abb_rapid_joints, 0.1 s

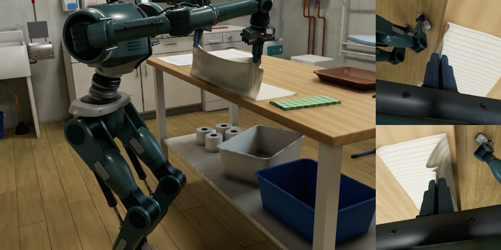R joints 97 -13 -84 35 -75 92 -87, 535 116 691, -12 25 -96, -70 -71 -9, 3. L joints 55 131 -59 120 -60 92 -52, 159 488 691, -17 -18 -97, 68 69 -24, 3. Torso joints 359. Camera 860 -1364 944, -36 88 -31, 93 37 -5
T_ROB_R: MoveAbsJ [96.9,-12.6,-84.3,34.6,-74.5,92.0,-87.0], vmax, fine, tool0;
T_ROB_R: g_MoveTo 3.1;
T_ROB_L: MoveAbsJ [54.7,131.1,-58.9,120.2,-60.1,92.3,-51.5], vmax, fine, tool0;
T_ROB_L: g_MoveTo 3.0;
Set_torso [358.9];

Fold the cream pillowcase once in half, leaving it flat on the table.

T_ROB_R: MoveAbsJ [93.5,-12.2,-85.2,36.5,-77.8,81.7,-88.6], vmax, fine, tool0;
T_ROB_R: g_MoveTo 5.9;
T_ROB_L: MoveAbsJ [55.1,129.0,-63.3,120.1,-67.2,83.8,-51.3], vmax, fine, tool0;
T_ROB_L: g_MoveTo 5.3;
